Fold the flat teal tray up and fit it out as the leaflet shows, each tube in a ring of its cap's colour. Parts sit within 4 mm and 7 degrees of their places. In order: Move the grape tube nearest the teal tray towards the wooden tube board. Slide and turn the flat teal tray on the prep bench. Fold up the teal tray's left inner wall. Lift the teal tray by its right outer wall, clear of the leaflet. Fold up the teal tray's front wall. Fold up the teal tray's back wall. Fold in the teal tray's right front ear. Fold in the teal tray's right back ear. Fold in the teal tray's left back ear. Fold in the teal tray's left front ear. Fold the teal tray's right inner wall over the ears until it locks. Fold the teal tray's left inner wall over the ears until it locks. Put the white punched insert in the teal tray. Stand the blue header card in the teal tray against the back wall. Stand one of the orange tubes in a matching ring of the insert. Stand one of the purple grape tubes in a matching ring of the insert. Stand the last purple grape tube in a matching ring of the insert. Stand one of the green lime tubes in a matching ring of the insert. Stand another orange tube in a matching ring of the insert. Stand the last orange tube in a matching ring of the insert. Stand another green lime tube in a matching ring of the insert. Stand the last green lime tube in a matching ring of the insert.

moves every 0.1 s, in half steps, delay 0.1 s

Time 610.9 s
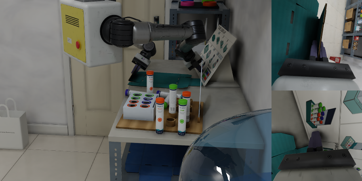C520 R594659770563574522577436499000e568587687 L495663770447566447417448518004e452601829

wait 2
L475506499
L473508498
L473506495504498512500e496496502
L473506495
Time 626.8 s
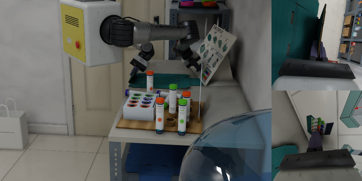C520 R592659779563574521576435499000e563589696 L494663763450565443417445510003e453602829

L484504492
hold
hold
hold
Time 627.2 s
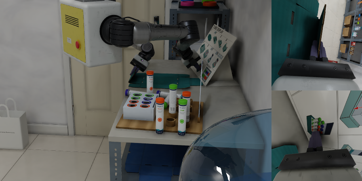C520 R592659779563575521576435499000e562589696 L494663763450565443417444510003e453602829

hold
L485504491
hold
hold
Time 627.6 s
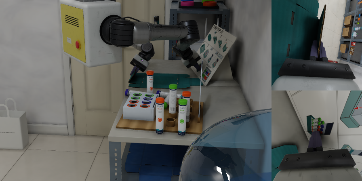C520 R592659779563574521576435499000e563589696 L494663763450565443417444510003e453602829

hold
L486504489
hold
hold
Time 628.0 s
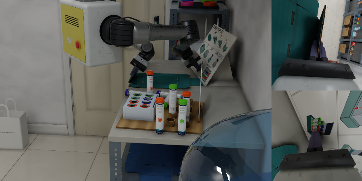C520 R592659779563574521576435499000e563589696 L494663763449564443418444510003e453602829

hold
hold
hold
L486504492
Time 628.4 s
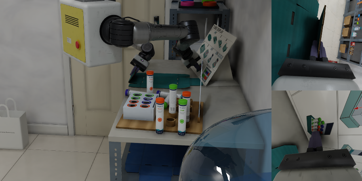C520 R592659779563574521576435499000e563589696 L494663763449565443418444510003e453602829

hold
L487504490
L489504491
L489504491
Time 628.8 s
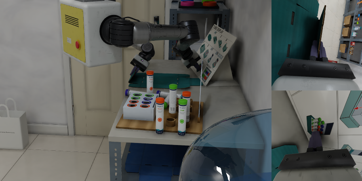C520 R592659779563574521576435499000e563589696 L494663763449564443418444510003e453602828

L490504489
hold
hold
L492504490
